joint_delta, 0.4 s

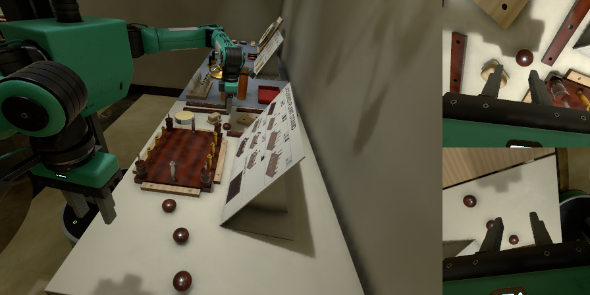R joints 102 68 -89 96 -84 101 -71, 567 -456 189, 0 0 -100, -99 -17 0, 43. L joints 93 48 -92 107 92 -89 86, 561 228 92, -1 0 -100, 45 -89 0, 42. Torso joints 533. Base. Camera 844 -609 514, -28 76 -58, 93 37 5

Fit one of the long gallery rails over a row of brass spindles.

R497501498501498496500500 L485538487395482520301503 T503 B500500500
